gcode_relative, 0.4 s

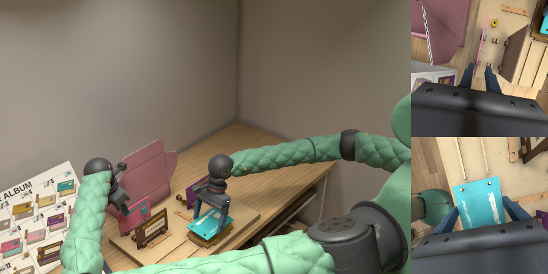R 672 231 899, -10 33 -94, 95 30 0, 99. L 814 482 967, 14 -31 -94, -95 -30 -4, 26. Camera -368 818 1942, 75 -42 -51, -50 -87 -2

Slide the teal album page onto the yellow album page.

T1 G91 G1 X0.0 Y0.2 Z-5.5 A0.0 B0.0 C0.0 S89.2
